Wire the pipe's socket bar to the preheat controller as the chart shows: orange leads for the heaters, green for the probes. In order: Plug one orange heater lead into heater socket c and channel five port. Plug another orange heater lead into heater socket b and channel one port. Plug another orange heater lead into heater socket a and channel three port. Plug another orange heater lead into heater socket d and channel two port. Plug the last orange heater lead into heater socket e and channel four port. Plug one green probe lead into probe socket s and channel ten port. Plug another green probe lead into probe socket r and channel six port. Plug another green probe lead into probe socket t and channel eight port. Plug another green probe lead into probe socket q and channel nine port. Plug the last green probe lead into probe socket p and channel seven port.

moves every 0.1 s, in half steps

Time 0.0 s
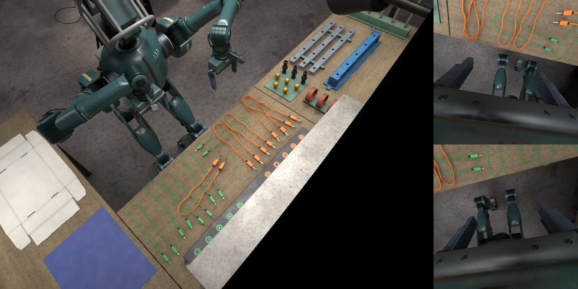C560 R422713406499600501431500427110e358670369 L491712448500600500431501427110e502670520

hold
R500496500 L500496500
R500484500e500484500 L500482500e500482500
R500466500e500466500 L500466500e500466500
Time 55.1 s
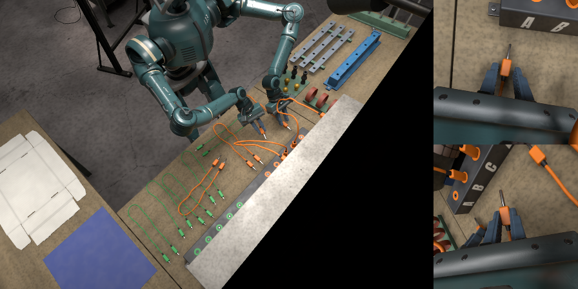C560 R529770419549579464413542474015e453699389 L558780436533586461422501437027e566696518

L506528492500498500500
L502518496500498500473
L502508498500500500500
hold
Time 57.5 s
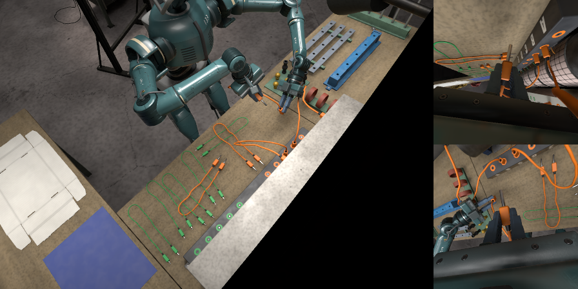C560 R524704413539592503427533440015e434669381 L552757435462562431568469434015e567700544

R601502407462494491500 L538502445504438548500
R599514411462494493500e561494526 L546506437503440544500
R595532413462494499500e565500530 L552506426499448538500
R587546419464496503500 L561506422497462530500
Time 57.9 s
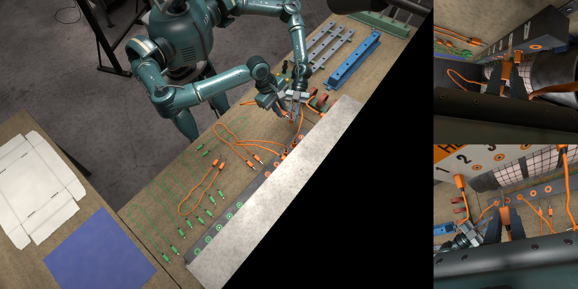C560 R544708395542589481431518430015e447668387 L562758421474553419594494466015e567703537

R570558434468498507500 L558504432497478518500
R554560452474498509500 L548504448
R533552469482498507500 L533498463500498500500
R519540483488500508500 L523500477
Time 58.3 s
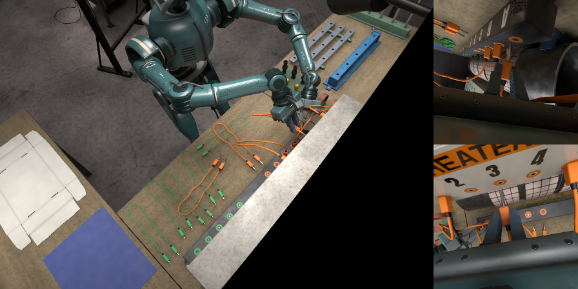C560 R554719386537587468431503427015e458672393 L571758411477551417596499473015e565708526

R506524492 L512498488
hold
R500502500
hold
hold
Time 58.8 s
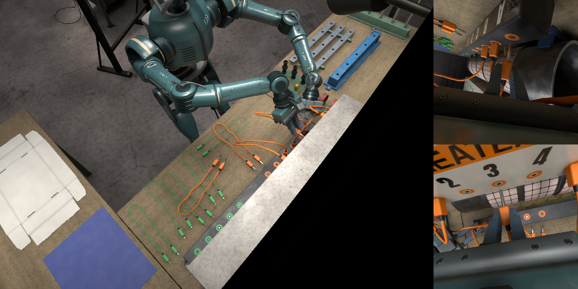C560 R555721386536587466431500428015e460673394 L572758410477551417596499473015e564708524

hold
hold
hold
R506502496498500498500 L500508500
R510502492496498496500 L500514500502500500500
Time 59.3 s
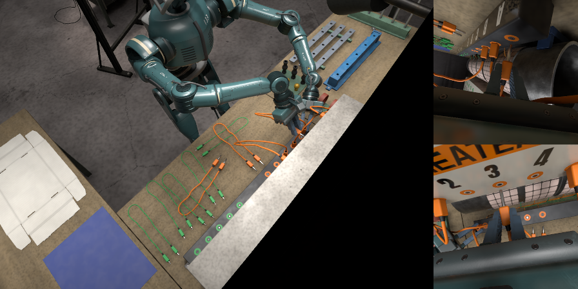C560 R556721385537586465431501427015e460673394 L572759410477551417596499473015e564709524

R512502490 L498516498
R510500488498500498500 L500514498
R514500486 L500520500
R517500483 L500526502
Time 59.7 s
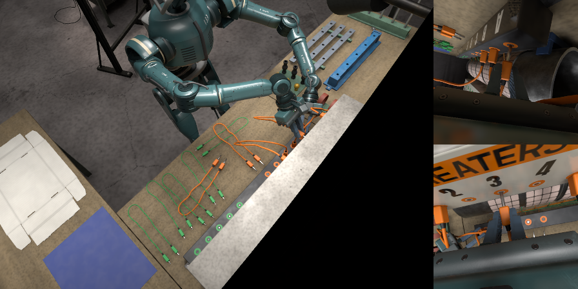C560 R558721383538585464431500427015e462674395 L572762410477552417596499473015e563710523

R525500479 L500536500502500500500
R529500475498500500500 L500540500504500500500
R537500465496498496500 L500550500
R541500461494498494500 L500560500508500498500
